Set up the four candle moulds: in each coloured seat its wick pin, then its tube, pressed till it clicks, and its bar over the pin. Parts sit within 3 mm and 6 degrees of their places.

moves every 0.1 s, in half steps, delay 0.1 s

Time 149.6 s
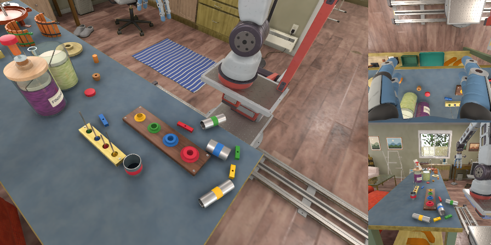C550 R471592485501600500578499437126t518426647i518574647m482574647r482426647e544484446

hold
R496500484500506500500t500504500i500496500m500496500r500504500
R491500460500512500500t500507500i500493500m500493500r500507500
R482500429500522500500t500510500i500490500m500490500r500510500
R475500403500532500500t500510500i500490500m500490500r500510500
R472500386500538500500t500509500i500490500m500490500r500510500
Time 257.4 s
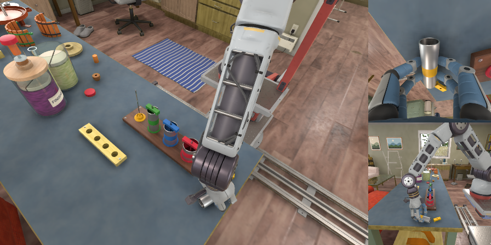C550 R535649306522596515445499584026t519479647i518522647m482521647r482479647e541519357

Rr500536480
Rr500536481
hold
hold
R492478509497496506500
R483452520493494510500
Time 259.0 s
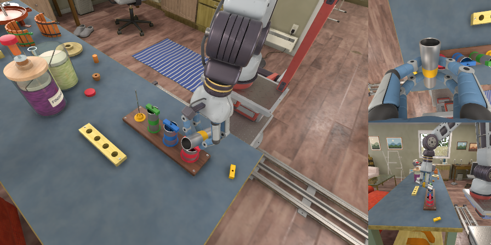C550 R515597327488598487427500568024t519481646i518521647m482520646r482480646e556484411

R461392546480486517500
R461392546480486517500
R461394546480486517500
R461396546479486516500
R461408546480486514500
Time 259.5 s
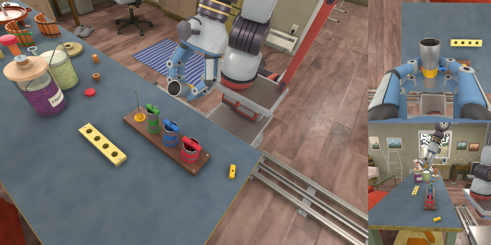C550 R505568338476591467418500558024t519481646i518521647m482520646r482480646e569480437

R461426546480486514500
R461452546478486514500
R459474547478486514500
R458492546479486513500
R458500546479486513500
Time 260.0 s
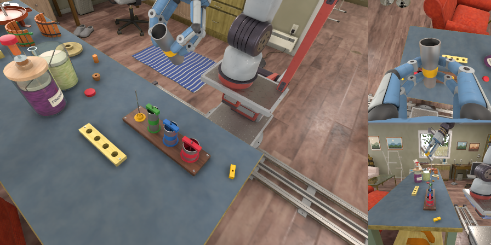C550 R495554349472581448412500548024t519481646i518521647m482520646r482480646e579482446

R459502547478486514500
R459506547476486513500
R459520544476486510500
R458540543476486510500
R457568544476486510500
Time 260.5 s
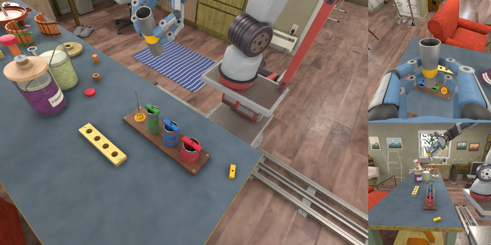C550 R483556361473563427406500535024t519481646i518521647m482520646r482480646e581481439

R457590544476486510500
R457604544476486510500
R458608546475486509500
R457608544475486509500
R459604541476486507500
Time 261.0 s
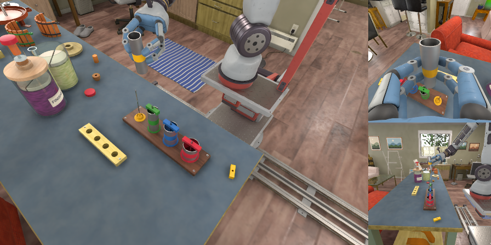C550 R474577372478544413403499524024t519481646i518521647m482520646r482480646e552481433

R468588536482490504500
R476566527486492503500
R489536514
R496514504499498501500
hold
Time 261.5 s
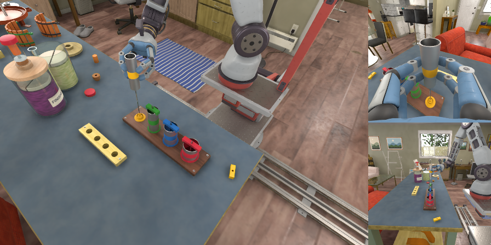C550 R466597380484528405401499516024t519481646i518521647m482520646r482480646e516493437

hold
R500516497
R499534499503500500500
R500556500
R500568500
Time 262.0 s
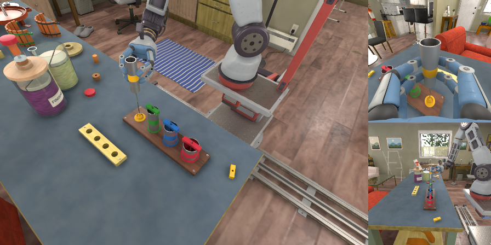C550 R466601379485529406401498516024t519481646i518521647m482520646r482480646e513495437

R499580499
R500578500
R500578500
R501576501
R500564500
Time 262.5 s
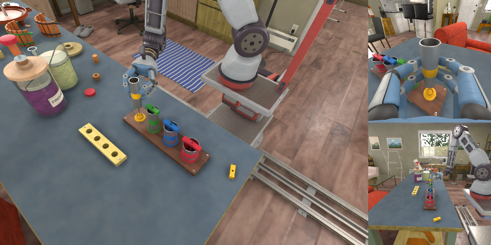C550 R466622379485529406401498516024t519481646i518521647m482520646r482480646e491513438

R500544500
R500522500
hold
hold
R500500500
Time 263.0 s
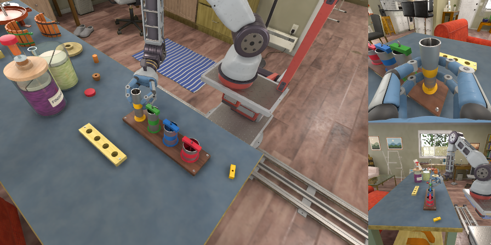C550 R466630379484529406401498516024t519481646i518521647m482520646r482480646e486518438

hold
R500504500
R501508501
R500512500
R500510500
R500510500
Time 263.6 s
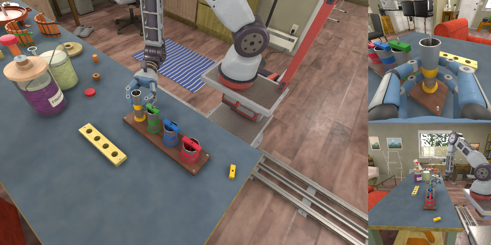C550 R466632379484529406401498516024t519481646i518521647m482520646r482480646e485519438

R500510500
R500512500
R500510500
R500510500
R500512500
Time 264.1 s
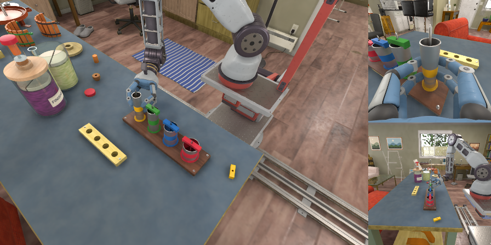C550 R466634380484529406401498516024t519481646i518521647m482520646r482480646e483522439

R500516500t499526488i501460479m501463479r501535482
R500518500
Rt499527487i500461479m500463481r500536481
hold
hold
R501508499t499514495i500478492m500480493r500519493
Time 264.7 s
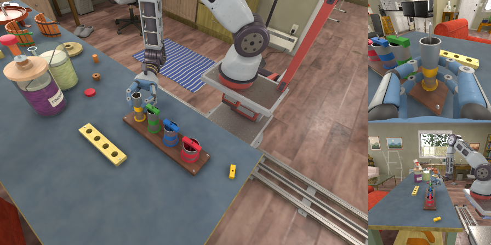C550 R466635380484528405401498516024t519481646i518521647m482520646r482480646e482523439

R501502499t500499500i500499500m500499500r500501500
R500502500i500501500m500500499r500499500
Rm500500499
R500502497t500500499
Rt500499500i500500499m500501500r500500499
Rt500495500i500504500m500504500r500496500
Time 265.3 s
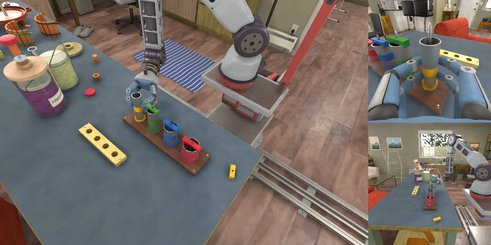C550 R466635380484529406401498516029t519479646i518524647m482523646r482478646e482522439

R500500500t499490500i500508499m500509500r500490500
Rt499492500i500507500r500491501
Rt499496500i500503500m500504501r500495501
hold
Rm500499500
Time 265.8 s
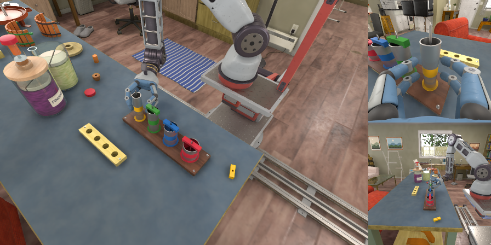C550 R466635380484529406401498516045t518470646i518530647m482531647r482469647e483522438

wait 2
R502478513
R503452528
R508422541
R509404542500496500500t500501500i500498500m500499500r500502500
R517394525506486500500t500504500i500495500m500495500r500505500
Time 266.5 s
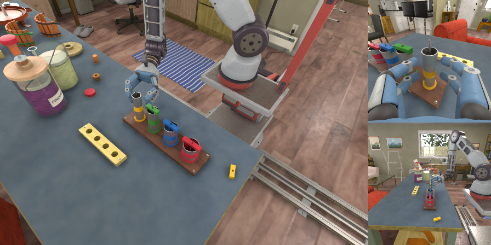C550 R467623386484529406401498516044t518470646i518530647m482530646r482470647e495509444

R527398498513470498500t500504500r500505500
R542414471520452500500t500504500i500495500m500496500r500505500
R552438456525438503500t500504500i500495500m500496500r500505500
R557468447528432505500t500504500m500496500r500505500
R559488446527432507500t500501500i500499500m500499500r500502500
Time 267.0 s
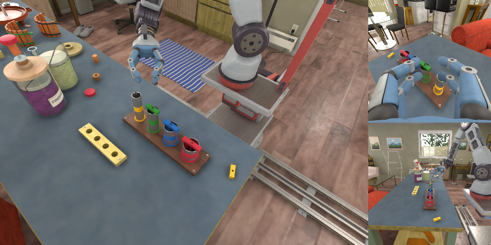C550 R478602382520545413403498477031t518476646i518523647m482524646r482477647e517493434

R560498444526432511500t500507498i500489497m500490497r500511497
R562498443524432515500t500501500i500499500m500499500r500501500
R562498443521432518500t500502500i500496499m500497500r500504499
R563498444520432520500t500499501i500504501m500503501r500496501
R564498443517432522500m500502501
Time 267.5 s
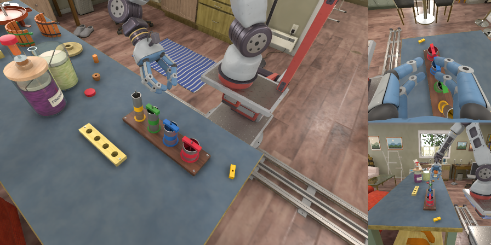C550 R494601370554565446431498428023t518479646i518518646m482519646r482482646e522491421

R564498443513432524500
R566498444510432527500
R567498446507432527500
R569498444505432527500
R567502446500434528500
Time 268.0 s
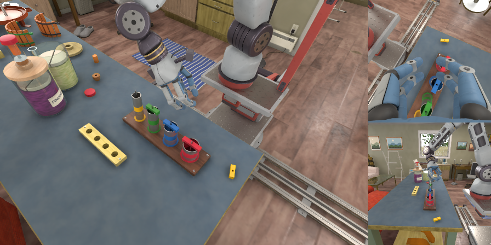C550 R511601356556582492487499401025t518479646i518521646m482521647r482480646e533490407

R569512447495434528500
R570528448493432527500
R569556447490432527500
R570580448486434526500
R569596450482434521500
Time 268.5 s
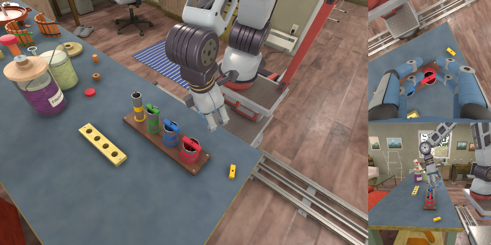C550 R530611341526595517554501416025t518479646i518521646m482521647r482479646e548490394

R567604451480432520500
R567606451478432517500
R566604453475436514500
R553586463479448510500
R538562476483462506500
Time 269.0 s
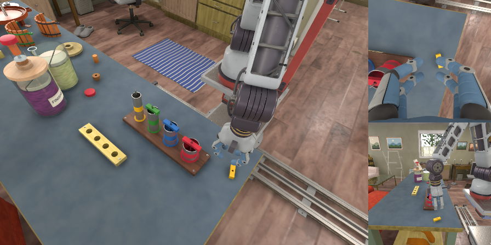C550 R547638328502600507592501462025t518479646i518521646m482521647r482479646e557498376

R518532487489480503500
hold
R500500500
hold
hold
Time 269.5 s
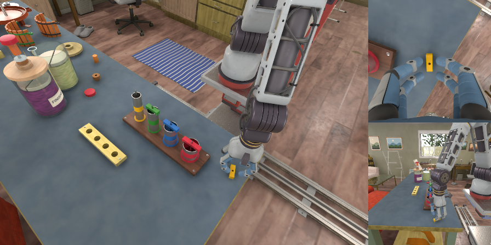C550 R551644326500600500597501474025t518479646i518521646m482521647r482479646e558500374

R499506499
R499512499
R499520501
R499522501
R500522500
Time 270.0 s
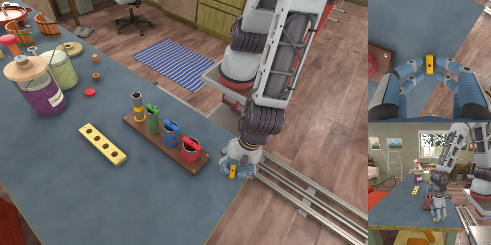C550 R551647326500600500596500474025t518479646i518521646m482521647r482479646e558501372

R500518500
R500512500
R500506500
hold
hold
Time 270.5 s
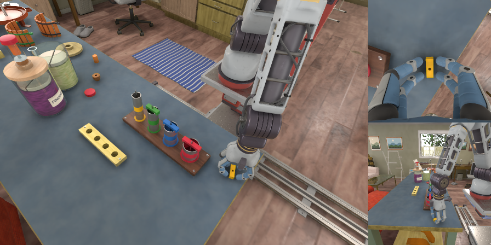C550 R551650326500600500596500474025t518479646i518521646m482521647r482479646e557503369

Rt500503500i500498500m500497500r500503500
Rt500504500i500496500m500495500r500504500
Rt500504500r500504500
Rt500504500i500496500m500495500r500504500
Rt500504500i500496500m500495500r500504500
Rt500504500i500496500m500495500r500504500
Rt500504500i500496500m500498500r500505500
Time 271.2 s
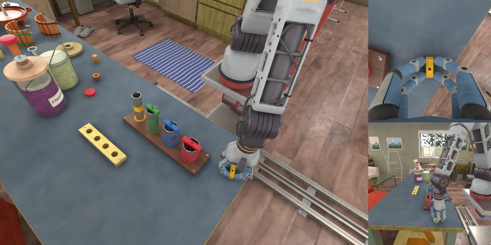C550 R551650326500600500596500474014t518486647i518516646m482514647r482485647e557503369

Rt500502499i500497499m500496498r500504499
Rt500505498i500492497m500490496r500509497
Rt500508496i500487494m500485493r500513494
Ri500488495m500486494
Rm500487495
